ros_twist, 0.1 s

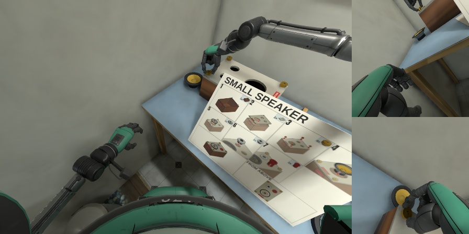R 621 -156 156, 0 -1 -100, 77 64 -1, 4, tips 4 32 124, 27 58 125, 7 45 69, -10 42 62, -21 40 56. L 369 166 -6, 39 -15 -91, -84 35 -41, 46, tips 15 -17 124, 21 -77 125, 4 -77 125, -13 -77 121, -27 -79 109. Base. Head 0 50. Camera 122 -10 526, 56 1 -83, 0 -100 -1

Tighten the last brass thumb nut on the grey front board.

right_twist: {linear: {x: 0.000, y: 0.000, z: 0.000}, angular: {x: 0.00, y: 0.00, z: 0.00}}
right_gripper: {position: 0.000}
right_thumb: {thumb_x: 0.013, thumb_y: -0.002, thumb_z: -0.005}
right_index: {index_x: -0.014, index_y: 0.007, index_z: -0.004}
right_middle: {middle_x: 0.000, middle_y: 0.000, middle_z: 0.000}
right_ring: {ring_x: 0.000, ring_y: 0.000, ring_z: 0.000}
right_little: {little_x: 0.000, little_y: 0.000, little_z: 0.000}
left_twist: {linear: {x: 0.000, y: 0.000, z: 0.000}, angular: {x: 0.00, y: 0.00, z: 0.00}}
left_gripper: {position: 0.046}
left_thumb: {thumb_x: 0.000, thumb_y: 0.000, thumb_z: 0.000}
left_index: {index_x: 0.000, index_y: 0.000, index_z: 0.000}
left_middle: {middle_x: 0.000, middle_y: 0.000, middle_z: 0.000}
left_ring: {ring_x: 0.000, ring_y: 0.000, ring_z: 0.000}
left_little: {little_x: 0.000, little_y: 0.000, little_z: 0.000}
cmd_vel: {linear: {x: 0.000, y: 0.000}, angular: {z: 0.00}}
head: {pan: 0.00, tilt: 0.00}
